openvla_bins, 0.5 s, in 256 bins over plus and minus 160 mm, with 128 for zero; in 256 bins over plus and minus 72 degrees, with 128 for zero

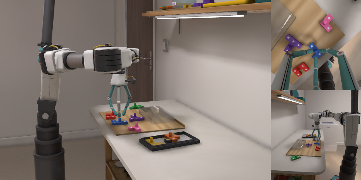R -78 119 1685, 1 98 19, -87 10 -49, 26, tips 0 -19 200, 17 10 200, -17 9 199. Camera 506, -1 -98 -19

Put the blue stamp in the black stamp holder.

128 137 130 128 128 128 33 128 130 128 126 127 128 130 127 128
